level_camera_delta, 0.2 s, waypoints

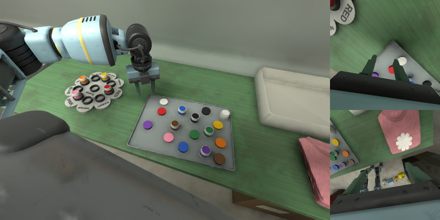R 395 232 55, 0 100 0, 91 0 -42, 110. L -78 387 404, 0 100 0, 97 0 25, 47. Base. Head 25 52. Camera 1315, 0 78 62, 100 0 0

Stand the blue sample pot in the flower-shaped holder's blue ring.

R500500500500500500500 L549500481500500500500
